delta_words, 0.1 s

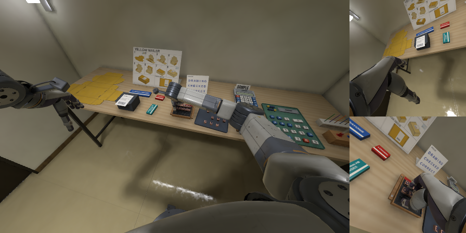R 8 514 572, 0 100 0, 25 -1 97, 13, tips 15 27 124, 16 66 126, 6 44 70, -10 40 61, -22 39 55. L -374 316 303, 0 100 0, 26 0 -96, 96, tips 15 12 123, 21 -106 124, 4 -106 125, -13 -107 122, -28 -104 102. Base. Camera 573, 0 73 69, 100 0 0

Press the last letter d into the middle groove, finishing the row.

R down 16 near 1 tipaway 0 open 1t499500500i500500500m500500502r500500504l501501503 L right 0 B500500500
